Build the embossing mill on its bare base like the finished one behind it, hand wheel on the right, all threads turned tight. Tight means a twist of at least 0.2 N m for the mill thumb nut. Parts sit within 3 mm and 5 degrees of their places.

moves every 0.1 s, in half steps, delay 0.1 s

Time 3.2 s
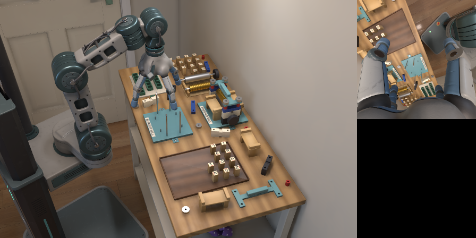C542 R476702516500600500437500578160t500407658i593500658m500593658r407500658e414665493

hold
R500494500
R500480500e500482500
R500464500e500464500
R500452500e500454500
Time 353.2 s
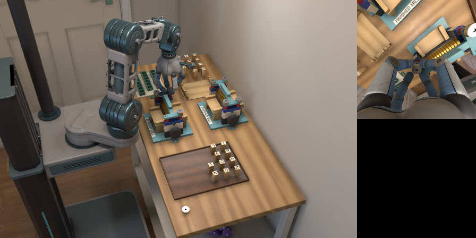C542 R486745577500600500413500451026t500478658i522500658m500523658r477500658e453650519

R500500500500472500500t500506497i491500496m500492496r508500496
Rt500508496i488500494m500489495r511500495
Rt500506497i490500495m500491496r508500496
Rt500507497i489500495m500490496r510500496
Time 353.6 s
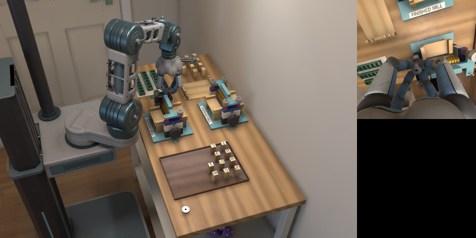C542 R486745577500600500433500426021t500480657i520500657m500520657r480500657e453651520

R498498499500526500500i489500495
R498498499500570500500t500508497i488500494m500489495r511500495
R500498500500604500500m500490495r510500495
R500498500500616500500t500509496i487500493m500489494r511500494e501504496
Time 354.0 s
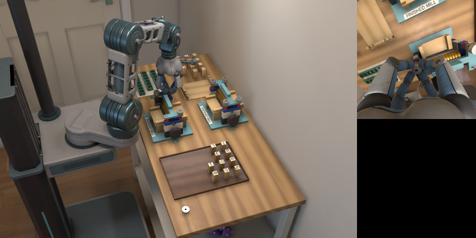C542 R485745577500600500418500442020t500480657i520500657m500520657r480500657e453650520

R498498499500618500500i486500493m500488494r512500494
R498498499500618500500i485500493m500487494r513500494
R500498500500618500500
R500498500500616500500i486500493
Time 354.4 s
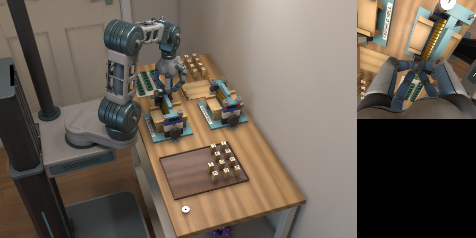C542 R486745577500600500402500522020t500481657i519500657m500520656r480500656e453651519

R500498500500616500500r512500494
R499498502500618500500
R500498500500618500500
R500498500500618500500i487500494m500488495
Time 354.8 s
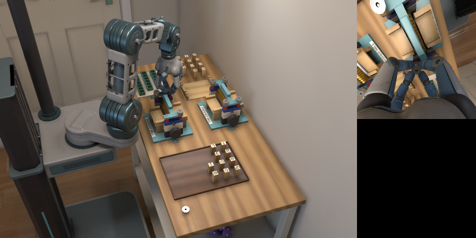C542 R486745577500600500442500581020t500481657i519500657m500520657r480500656e452650519

R500498500500618500500
R500498500500618500500r511500495
R500498500500616500500t500508496m500489494
R500498500502616501500i488500494e503504497
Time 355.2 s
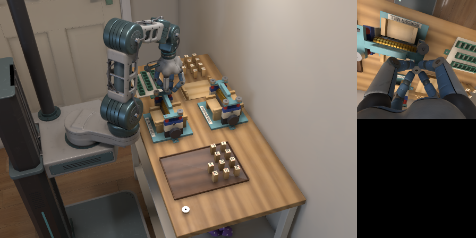C542 R485745577501600500532500595020t500481657i520500657m500520657r480500656e452650520

R500498500502618501500
R500498500502618501500
R500498500500618500500t500509496i486500493m500487494r513500494
R500498500500618500500i485500492m500486493
